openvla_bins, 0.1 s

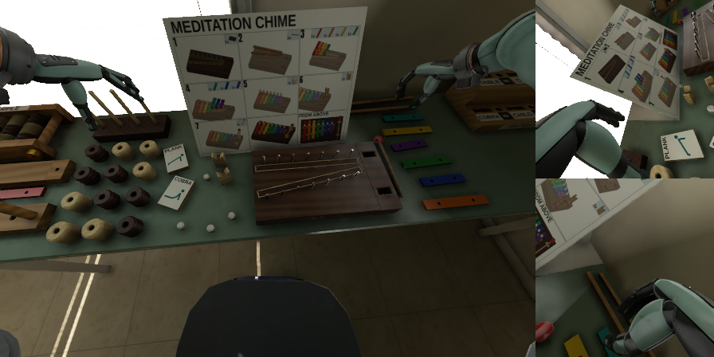R 362 -205 486, -1 49 87, -41 -80 44, 30, tips 13 18 105, 18 61 106, 3 61 105. L -294 -132 362, 1 48 88, -58 72 -38, 81, tips 13 10 103, 18 -89 104, 3 -90 105. Base. Head 1 45. Camera 1218, 0 -48 -88

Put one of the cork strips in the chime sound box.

131 114 142 129 133 137 71 128 127 128 128 126 128 128 125 128 128 128 128 128 128 128 255 128 128 128 128 128 128 128 128 128 128 128 128 128 128
